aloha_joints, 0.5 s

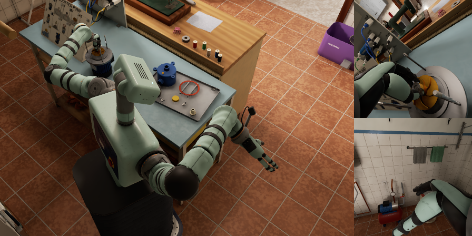R joints 24 147 7 129 -118 105 -51, 368 -392 480, 68 -20 -71, -26 -96 2, 81, tips 13 -10 103, 18 89 104, 3 90 105. L joints -47 61 59 91 89 -73 37, 171 751 190, 0 0 -100, -65 -76 0, 13, tips 17 -26 104, 20 -52 105, 5 -52 104. Torso joints 269. Base. Camera -208 -745 1438, 32 53 -79, 86 -51 1
[-0.827, 1.070, 1.035, 1.588, 1.548, -1.280, 0.642, 0.16, 0.017, -0.026, 0.104, 0.020, -0.052, 0.105, 0.005, -0.052, 0.104, 0.418, 2.561, 0.116, 2.259, -2.064, 1.829, -0.882, 1.00, 0.013, -0.010, 0.103, 0.018, 0.089, 0.104, 0.003, 0.090, 0.105, 0.269, 0.000, 0.000, 0.000]

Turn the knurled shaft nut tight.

[-0.674, 1.096, 1.076, 1.292, 2.030, -1.483, -0.214, 0.00, 0.012, -0.054, 0.091, 0.017, -0.035, 0.098, 0.005, -0.041, 0.100, 0.420, 2.558, 0.111, 2.261, -2.067, 1.828, -0.882, 1.00, 0.013, -0.010, 0.103, 0.018, 0.089, 0.104, 0.003, 0.090, 0.105, 0.269, 0.000, 0.000, 0.000]
